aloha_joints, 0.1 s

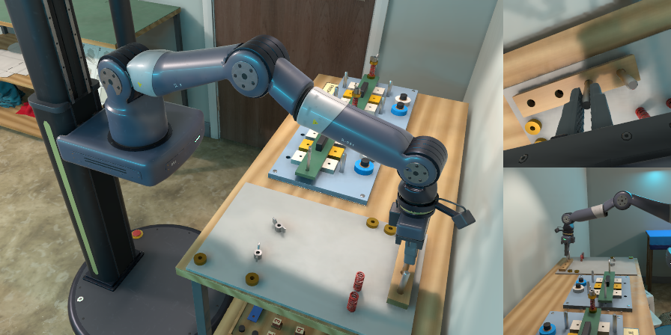R joints 8 78 22 1 71 -5, 761 -100 861, 14 -1 -99, -6 -100 0, 11. Torso joints 516. Base. Camera 697 -754 1531, -31 72 -62, 92 40 1
[0.146, 1.367, 0.388, 0.010, 1.244, -0.088, 0.10, 0.516, 0.000, 0.000, 0.000]

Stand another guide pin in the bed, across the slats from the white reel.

[0.129, 1.271, 0.511, 0.008, 1.216, -0.071, 0.00, 0.516, 0.000, 0.000, 0.000]
